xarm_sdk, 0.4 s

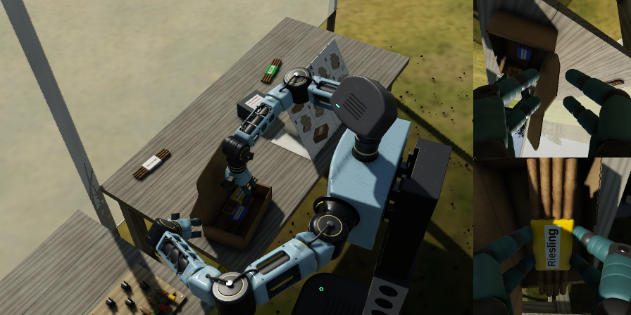R 438 -10 132, -1 0 -100, -99 10 1, 39, tips 19 -27 130, 19 28 131, -19 28 131, -19 -27 131. L 504 221 203, 9 -64 -76, 94 30 -14, 28, tips 19 22 131, 19 -22 131, -19 -22 131, -19 22 131. Base. Camera -68 917 1495, 32 -58 -75, -90 -43 -6
right.set_servo_cartesian([438.4, -9.6, 132.3, 179.5, 0.0, -96.0])
right.set_gripper_position(293)
right.move_thumb(18.6, -26.8, 130.5)
right.move_index(18.6, 27.9, 131.0)
right.move_middle(-18.6, 27.7, 130.8)
right.move_ring(-18.6, -27.1, 130.6)
left.set_servo_cartesian([504.1, 220.6, 203.1, -169.5, 38.9, 114.2])
left.set_gripper_position(212)
left.move_thumb(18.6, 22.0, 130.7)
left.move_index(18.6, -22.1, 130.6)
left.move_middle(-18.6, -22.0, 130.7)
left.move_ring(-18.6, 21.6, 131.0)
base.move(0.0, 0.0, 0.0)

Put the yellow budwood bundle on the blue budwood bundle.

right.set_servo_cartesian([442.6, 1.0, 130.6, 180.1, 0.2, -90.1])
right.set_gripper_position(180)
right.move_thumb(18.6, -14.9, 127.7)
right.move_index(18.6, 9.5, 126.2)
right.move_middle(-18.6, 9.7, 126.2)
right.move_ring(-18.6, -9.9, 126.0)
left.set_servo_cartesian([523.9, 198.2, 205.9, -177.3, 46.0, 92.1])
left.set_gripper_position(216)
left.move_thumb(18.6, 22.2, 130.7)
left.move_index(18.6, -22.4, 130.7)
left.move_middle(-18.6, -22.3, 130.7)
left.move_ring(-18.6, 22.4, 130.6)
base.move(0.1, -0.2, 0.0)
